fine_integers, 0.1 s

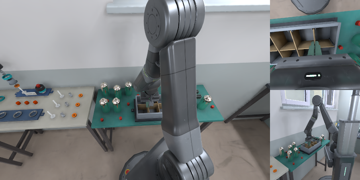R 233 333 88, 0 0 -100, -79 61 0, 2. Base. Camera -119 61 745, 43 50 -75, 76 -65 0
23318,33303,8845,-13866,28179,42,176,0,0,0

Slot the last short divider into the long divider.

23292,33292,7579,-13861,28202,15,0,3,-9,-1
